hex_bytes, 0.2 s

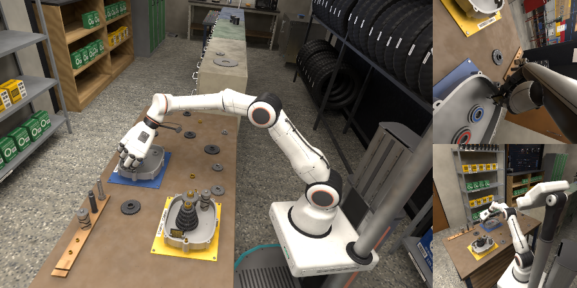R -294 751 890, -51 84 19, -14 14 -98, 0, tips 21 57 176, 34 76 178, 9 77 178, -14 61 79, -31 60 72. Base. Camera 839, 6 57 82, 100 -10 0

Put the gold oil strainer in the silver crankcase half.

7F97FA8117DD876800FFF800800800800800800800800800800800800800800800800800800
